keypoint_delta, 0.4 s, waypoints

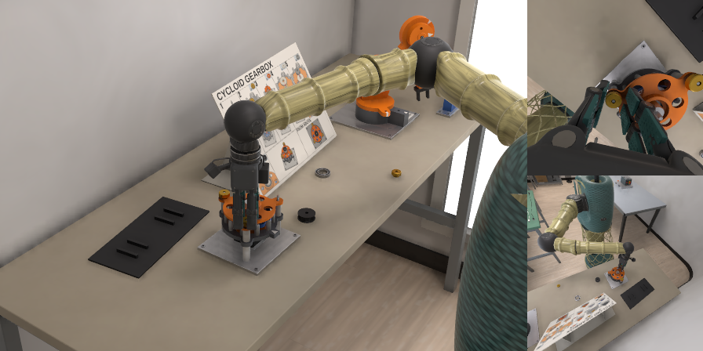R -29 913 1354, 0 100 0, 8 0 100, 31. Base. Camera 1888, 1 51 86, 100 -1 0

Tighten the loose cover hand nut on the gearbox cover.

R501500496502500533497499471
